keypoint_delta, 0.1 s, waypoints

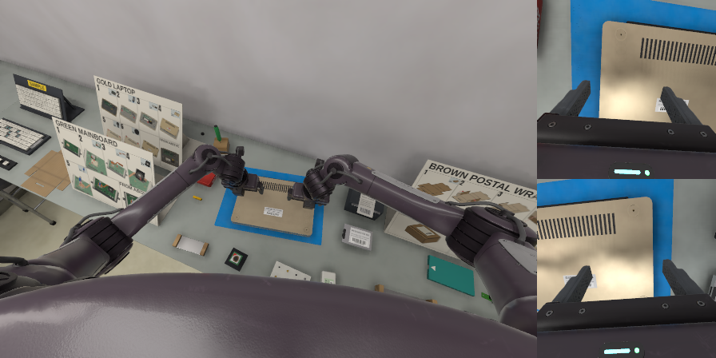R 129 718 352, -2 97 25, 98 7 -17, 100. L -79 717 396, 11 97 23, 98 -7 -18, 100. Base. Camera 813, 0 85 52, 100 0 0

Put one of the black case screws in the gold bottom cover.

R492499465534507468458497512 L506481503490502524486494504 B500500500
